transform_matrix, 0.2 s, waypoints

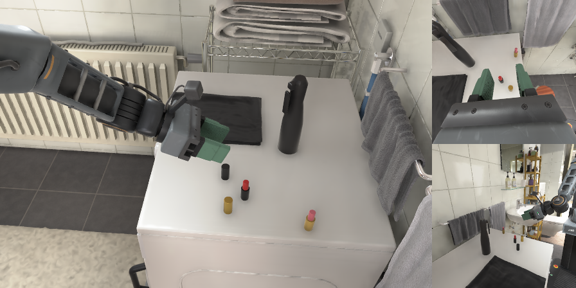R 497 -275 1044, 24 -87 -42, -96 -29 6, 44. Camera -19 -416 1551, 70 20 -69, 28 -96 0
matrix: 0.170 -0.956 0.238 0.497 -0.390 -0.287 -0.875 -0.275 0.905 0.056 -0.421 1.044; gripper: 0.044

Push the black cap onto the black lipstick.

matrix: 0.307 -0.851 0.426 0.590 -0.495 -0.525 -0.692 -0.253 0.813 0.002 -0.583 0.939; gripper: 0.045
